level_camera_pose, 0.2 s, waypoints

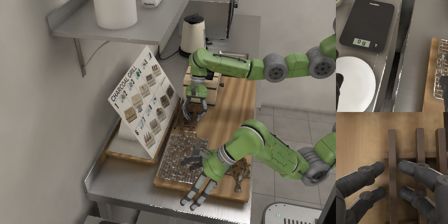R 92 896 1079, -11 89 -44, -97 0 24, 16, tips 18 -16 146, 18 16 147, -18 16 147, -18 -15 146. L 45 779 626, -64 77 2, 3 0 100, 126, tips 18 74 147, 18 -74 147, -18 -74 147, -18 74 147. Base. Camera 1866, -1 62 78, 100 2 0
R523724520489589456403500524016t500500500i500500500m500500500r500500500 L511695406436577502503500600126t500500500i500500500m500500500r500500500 B500500500

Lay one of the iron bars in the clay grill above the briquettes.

R523724520489589456403500524015t500501500i500499500m500499500r500501500
